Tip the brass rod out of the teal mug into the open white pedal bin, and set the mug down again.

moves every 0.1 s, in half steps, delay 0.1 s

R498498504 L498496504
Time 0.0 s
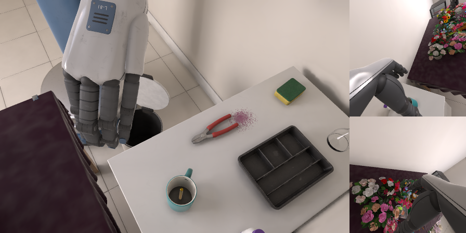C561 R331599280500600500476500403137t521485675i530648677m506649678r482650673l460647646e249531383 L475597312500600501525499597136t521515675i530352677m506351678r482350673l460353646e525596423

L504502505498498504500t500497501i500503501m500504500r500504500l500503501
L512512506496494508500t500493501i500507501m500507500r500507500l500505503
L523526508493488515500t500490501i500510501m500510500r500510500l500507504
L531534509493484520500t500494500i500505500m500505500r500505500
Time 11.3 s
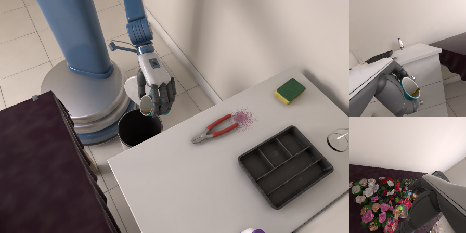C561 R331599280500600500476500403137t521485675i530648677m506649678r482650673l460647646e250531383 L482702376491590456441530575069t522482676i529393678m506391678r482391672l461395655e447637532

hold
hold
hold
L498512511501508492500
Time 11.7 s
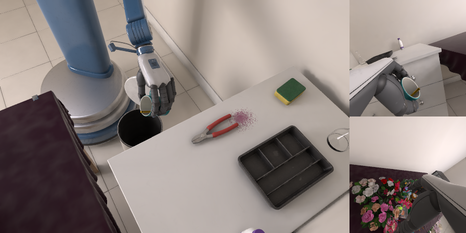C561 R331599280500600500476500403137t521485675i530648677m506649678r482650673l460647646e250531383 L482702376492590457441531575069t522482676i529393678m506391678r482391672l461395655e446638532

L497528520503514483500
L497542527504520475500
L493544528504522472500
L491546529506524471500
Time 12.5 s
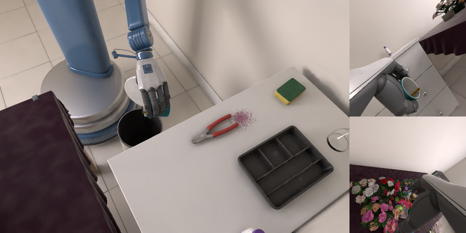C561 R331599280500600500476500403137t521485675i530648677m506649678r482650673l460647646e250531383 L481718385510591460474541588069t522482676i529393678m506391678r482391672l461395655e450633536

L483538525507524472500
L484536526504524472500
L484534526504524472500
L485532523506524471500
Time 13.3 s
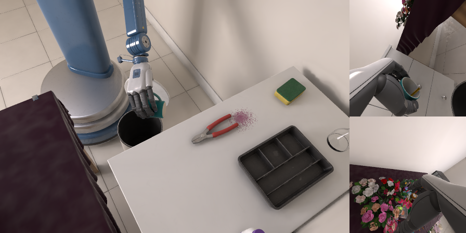C561 R331599280500600500476500403137t521485675i530648677m506649678r482650673l460647646e250531383 L476735395535584459526533591069t522482676i529393678m506391678r482391672l461395655e450632537

L489524523504524472500
L489520518504524472500
L490518517506524471500t499470495m501510497
L489514515507524472500
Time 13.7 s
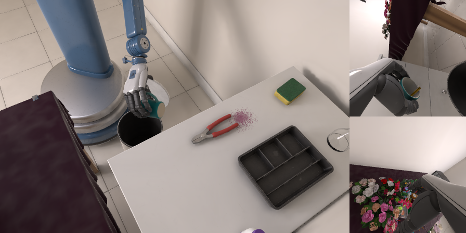C561 R331599280500600500476500403137t521485675i530648677m506649678r482650673l460647646e250531383 L474740398544577455547523585069t522482676i529393678m506391678r482391672l461395655e449632537

L491508514507524472500
L491502511504524472500
L493500510504524472500
L494500509504522472500
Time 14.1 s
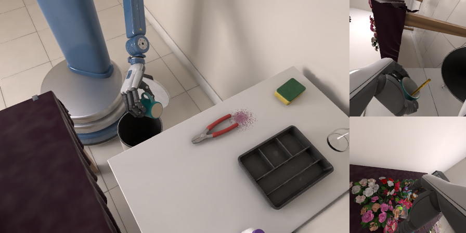C561 R331599280500600500476500403137t521485675i530648677m506649678r482650673l460647646e250531383 L473742400551569449565508576069t522482676i529393678m506391678r482391672l461395655e451631537

L496500508504522472500
L496500508506522474500
L498498507505520476500
L499498508503516480500
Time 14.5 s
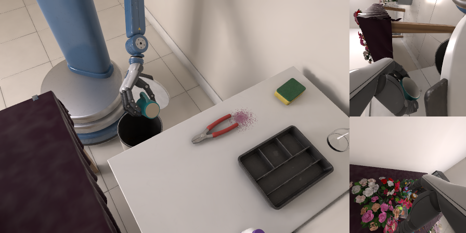C561 R331599280500600500476500403137t521485675i530648677m506649678r482650673l460647646e250531383 L472742401555561443575493565069t522482676i529393678m506391678r482391672l461395655e454630537

L498500507502512486500
L498498504
L498496501500502497500
L500496503
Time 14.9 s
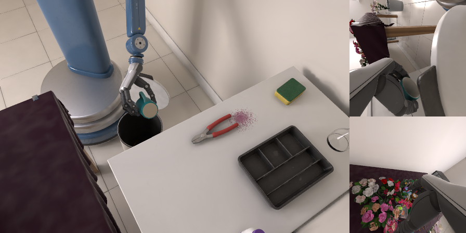C561 R331599280500600500476500403137t521485675i530648677m506649678r482650673l460647646e250531383 L472742402556556439580483558069t522482676i529393678m506391678r482391672l461395655e456629537

hold
hold
hold
L503476488498494507500
L506454474495488516500
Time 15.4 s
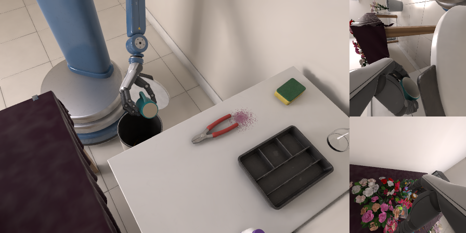C561 R331599280500600500476500403137t521485675i530648677m506649678r482650673l460647646e250531383 L472742402556556439580483558069t522482676i529393678m506391678r482391672l461395655e457629538

L507440465492482523500
L507440465492478526500
L508438467488476528500
L508438467487476529500
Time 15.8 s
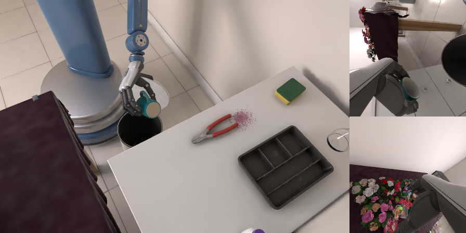C561 R331599280500600500476500403137t521485675i530648677m506649678r482650673l460647646e250531383 L474733396554563444573497568069t522482676i529393678m506391678r482391672l461395655e463626537

L508438470486478528500
L508440470486478528500
L508440470484478529500
L508440470483480527500
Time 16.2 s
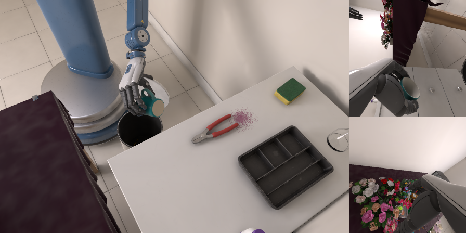C561 R331599280500600500476500403137t521485675i530648677m506649678r482650673l460647646e250531383 L475721389549570448559518579069t522482676i529393678m506391678r482391672l461395655e462626538

L507440472483482527500
L507440472482482530500
L509440471482482530500
L507440472482484530500
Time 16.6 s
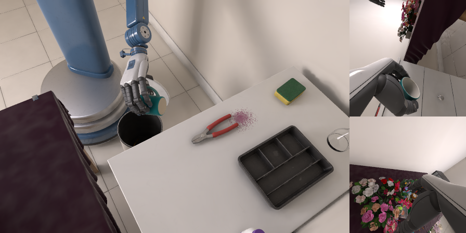C561 R331599280500600500476500403137t521485675i530648677m506649678r482650673l460647646e250531383 L476711383541574446543536583069t522482676i529393678m506391678r482391672l461395655e458627538

L507438472482486530500
L507438472484486532500
L508438474485486533500
L508440477485488533500
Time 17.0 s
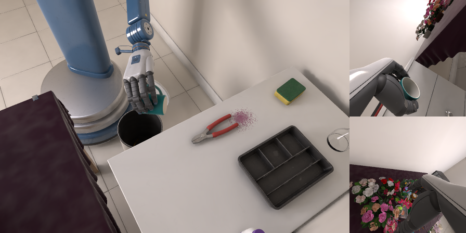C561 R331599280500600500476500403137t521485675i530648677m506649678r482650673l460647646e250531383 L478697376528576441520555581069t522482676i529393678m506391678r482391672l461395655e457628538

L507438475484490532500
L507440475485490533500
L507440475486490535500
L507440475488490534500
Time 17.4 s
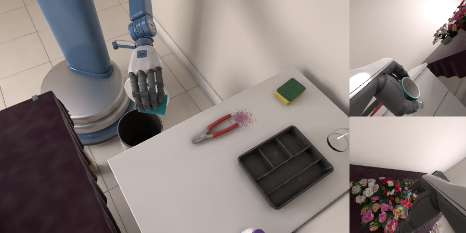C561 R331599280500600500476500403137t521485675i530648677m506649678r482650673l460647646e250531383 L479685370513575435498565576069t522482676i529393678m506391678r482391672l461395655e458629537

L507442475486492532500
L507442472486492535500
L509444471486492535500
L509448469488492534500
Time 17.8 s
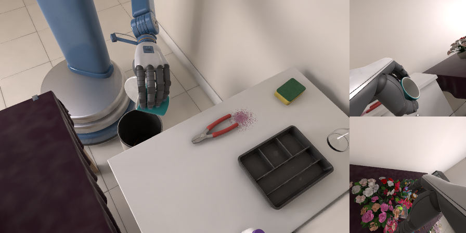C561 R331599280500600500476500403137t521485675i530648677m506649678r482650673l460647646e250531383 L480674364498571429475568569069t521482676i529393678m506391678r482391672l461395655e461630534

L512452469489492535500
L513454463489492535500
L517460458489492535500
L520468453492494536500
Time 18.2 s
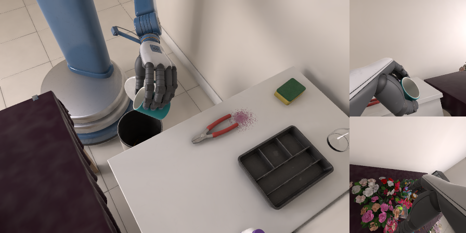C561 R331599280500600500476500403137t521485675i530648677m506649678r482650673l460647646e250531383 L481665357485563424456564563069t521482676i529393678m506391678r482391672l461395655e463634529

L523474451493494538500
L524478448493494538500
L527482448494494536500
L528484447497496537500e534522441
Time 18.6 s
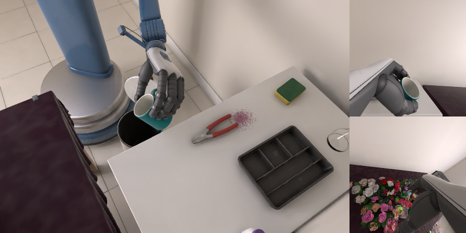C561 R331599280500600500476500403137t521485675i530648677m506649678r482650673l460647646e250531383 L485659346472553420437553557069t521482676i529393678m506391678r482391672l461395655e467640519

L528488447498498538500
L529490444500498537500
L529494444502498536500
L530494443503498538500t502470496m500511497r501503500
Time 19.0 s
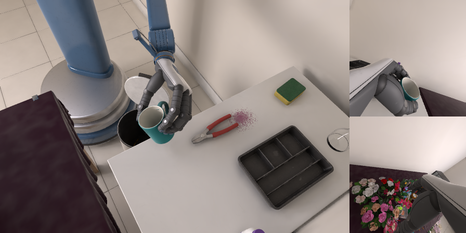C561 R331599280500600500476500403137t521485675i530648677m506649678r482650673l460647646e250531383 L491656332458540418422531555069t520482676i529393678m506391678r482391672l461395655e476642508

L533496436504498536500
L536498427503500535500
L541502413504502526500
L546508404503504515500
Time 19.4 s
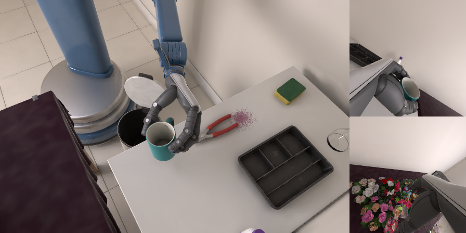C561 R331599280500600500476500403137t521485675i530648677m506649678r482650673l460647646e250531383 L498655318448528419417507555068t520482676i529393678m506391678r483391672l461395655e487641494

L547512399
L545522403503500500500
L534530418
L526536437
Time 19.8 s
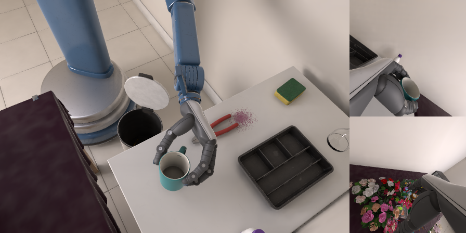C561 R331599280500600500476500403137t521485675i530648677m506649678r482650673l460647646e250531383 L507659297444524421419499558069t520482676i529393678m506391678r483391672l461395655e504633472

R496496505 L513536463502498496500
L504528482
L499516496t503470496r500503500
L498504501
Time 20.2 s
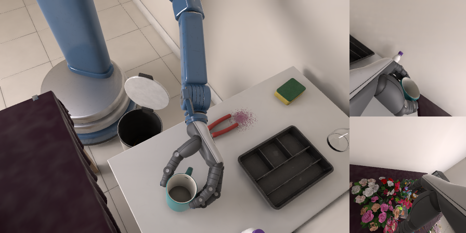C561 R331599280500600500476500403137t521485675i530648677m506649678r482650673l460647646e249531383 L511666287443524421419500558069t520482676i529393678m506391678r483391672l461395655e509629460

hold
hold
hold
hold
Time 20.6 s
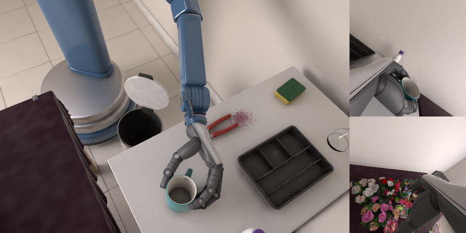C561 R331599280500600500476500403137t521485675i530648677m506649678r482650673l460647646e249531383 L511668287444525421418500558069t521482676i529393678m506391678r482391673l461395655e508631460

L498494504
hold
hold
hold
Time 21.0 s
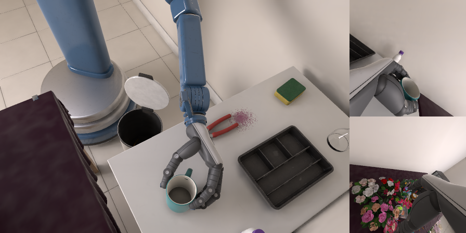C561 R331599280500600500476500403137t521485675i530648677m506649678r482650673l460647646e249531383 L511668287444525421418500557069t521482676i529393678m506391678r482391673l461395655e507631460

L498498504
L498502504
L500506503
L498506501
L498506501
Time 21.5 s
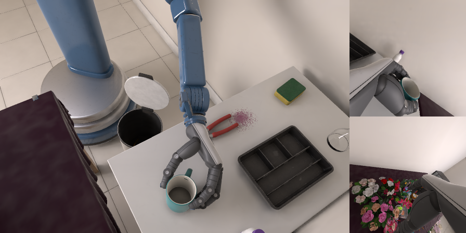C561 R331599280500600500476500403137t521485675i530648677m506649678r482650673l460647646e249531383 L511669287444525421418500557069t521482676i529393678m506391678r482391673l461395655e508631460

L500494503
hold
hold
L497496502
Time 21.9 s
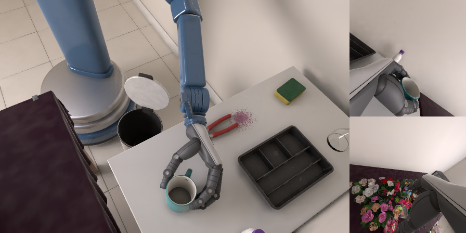C561 R331599280500600500476500403137t521485675i530648677m506649678r482650673l460647646e249531383 L511669287444525421418500557068t522482677i529393678m506391678r482391673l461395655e508631460

hold
hold
L499494506t502472497i500515498m500510497r500503500
Lt501488499i500507499m500504499r500501500
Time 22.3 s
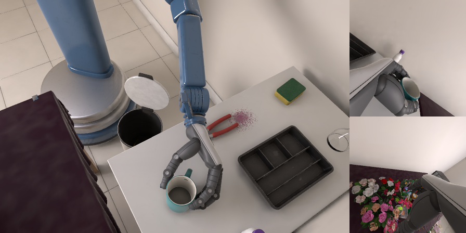C561 R331599280500600500476500403137t521485675i530648677m506649678r482650673l460647646e249531383 L511669287444525421418500557068t522482677i529393678m506391678r482391673l461395655e508631460

Lt500501500i500499500m501500500r500499500
Lm500499500l500499500
Li500499500m500499500r500499500
Lt501500500i500499500m500499500r500499500l500498500
L501496504t501501500i500498500m500498500r500498500l500497500
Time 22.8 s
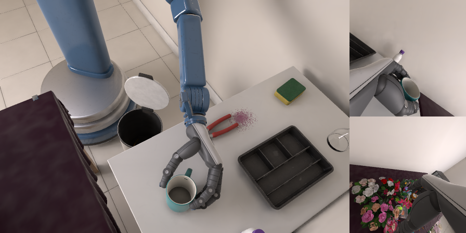C561 R331599280500600500476500403137t521485675i530648677m506649678r482650673l460647646e249531383 L511669287444525421418500557073t522485677i529391678m506390678r482390673l461394655e508631460

L503496508t500504500i500493500m500493500r500493500l500493500
L507494517t500507500i500489500m500491500r500489500l501491500
L513492525t500509500i500488500m500489500r500488500l500482500
L524484539t500509500i500489500m500489500r500489500l501486500
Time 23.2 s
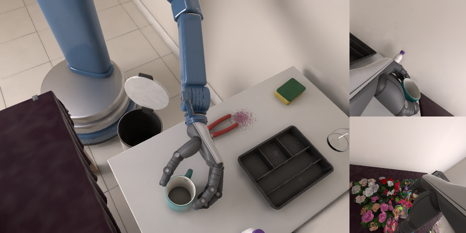C561 R331599280500600500476500403137t521485675i530648677m506649678r482650673l460647646e249531383 L511669288444525421418500557080t522488677i529386678m506385678r482385673l461389655e509630461

L533476552t500508500i500490500m500489500r500489500l501490498
L543464565t500508500i500489500m500489500r500489500l500490496
L548456572t499509500i500489500m500490500r500489500l499488495
L548446572t500508500i500491500m500491500r500491500l499490496
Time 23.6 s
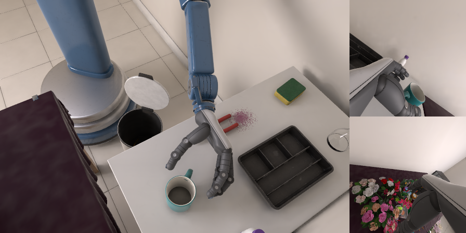C561 R331599280500600500476500403137t521485675i530648677m506649678r482650673l460647646e249531383 L519665299445526421418500557109t522500677i529369678m506369678r482368673l461370654e515621470

L542442568t500504500
L535442558
L530446548t500499500
L520458535
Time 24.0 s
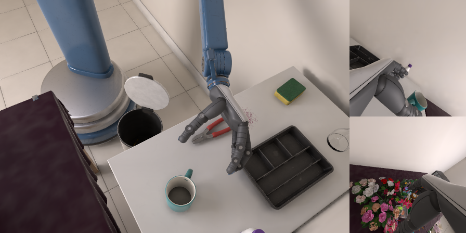C561 R331599281501600500476500403137t521485675i530648677m506649678r482650673l460647646e249531383 L529654313445526421418500557126t521507677i530360678m506360678r482359673l460360649e523605482

L513470525
L505484514
L502492506
hold
